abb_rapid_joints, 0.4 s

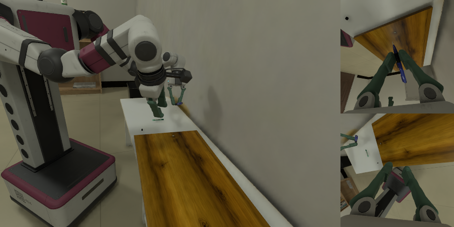R joints 67 -1 59 40 -109 25, 576 -13 296, -3 48 -88, 16 -86 -48, 24. L joints 23 37 95 59 -98 -38, 495 321 183, 22 -38 -90, 82 58 -5, 9. Torso joints 484. Camera 798 -448 510, -36 83 -43, 90 43 7
T_ROB_R: MoveAbsJ [66.5,-0.7,58.6,39.7,-108.7,24.6], vmax, fine, tool0;
T_ROB_R: g_MoveTo 24.5;
T_ROB_L: MoveAbsJ [23.4,36.6,94.9,59.2,-97.9,-37.6], vmax, fine, tool0;
T_ROB_L: g_MoveTo 9.2;
Set_torso [484.4];

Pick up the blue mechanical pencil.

T_ROB_R: MoveAbsJ [76.6,-0.3,51.3,50.9,-107.2,29.2], vmax, fine, tool0;
T_ROB_L: MoveAbsJ [35.6,34.5,90.9,64.8,-100.7,-66.5], vmax, fine, tool0;
T_ROB_L: g_MoveTo 0.3;
